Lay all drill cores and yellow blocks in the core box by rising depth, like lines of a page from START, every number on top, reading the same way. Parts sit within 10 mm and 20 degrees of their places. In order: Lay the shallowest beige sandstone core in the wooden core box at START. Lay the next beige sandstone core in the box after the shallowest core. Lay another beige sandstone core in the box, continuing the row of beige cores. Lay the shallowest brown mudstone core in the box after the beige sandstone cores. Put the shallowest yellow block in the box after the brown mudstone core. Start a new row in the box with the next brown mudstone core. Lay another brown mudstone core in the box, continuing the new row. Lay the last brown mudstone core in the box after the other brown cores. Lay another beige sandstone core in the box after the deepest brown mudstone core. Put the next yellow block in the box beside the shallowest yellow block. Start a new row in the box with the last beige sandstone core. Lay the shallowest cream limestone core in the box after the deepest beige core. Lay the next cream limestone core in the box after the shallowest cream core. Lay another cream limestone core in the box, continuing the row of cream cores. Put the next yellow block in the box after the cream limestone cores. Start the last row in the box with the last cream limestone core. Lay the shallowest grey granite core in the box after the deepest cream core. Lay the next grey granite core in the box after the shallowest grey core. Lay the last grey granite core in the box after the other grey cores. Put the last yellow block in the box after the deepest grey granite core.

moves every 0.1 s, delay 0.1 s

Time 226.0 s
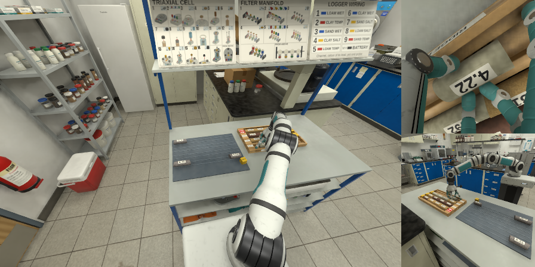C542 R629692432500600502485498599034t500470647i589471645m513519646r487519646l405470643e582599345

R499495499t500499499i502499499m502501500r499501500l498499499
R499488499t500496499i504499498m504505500r496505500l496498497
R498479499i504499498m503504500r497504500
R490469499500496500500t500498500i511496494m503505500r496505500l491497493
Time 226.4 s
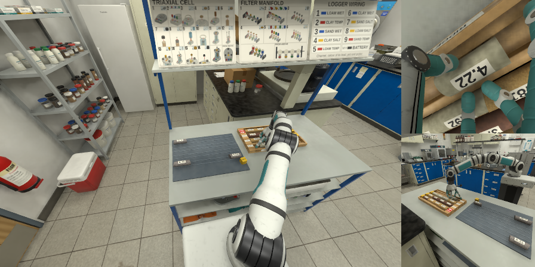C542 R629688432500600502485498599041t500467646i591470644m516521645r485521646l404469642e582598345

R479465499499489500500t500499501i516495490m503504501r497504501l490497492
R461475500500479499500i515495490m503504501r497504501l489496492
R445491501500471499500i511497492l491497493
R439498501499468500500i506498495r498502500l494498495
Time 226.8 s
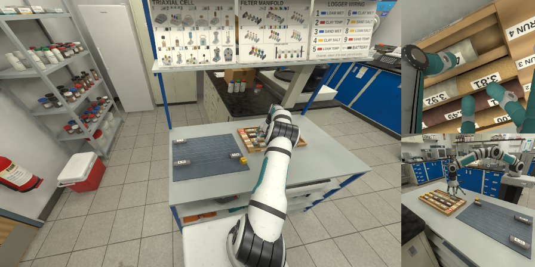C542 R616677433500600502462498593050t500466647i608465634m519526646r481526646l392465634e577587343

R439500501499467500500i503499497m501501500l497499497
R439499501500467500500
R439499501500468500500i502499498l497499497
R439499501500468500500i503499497
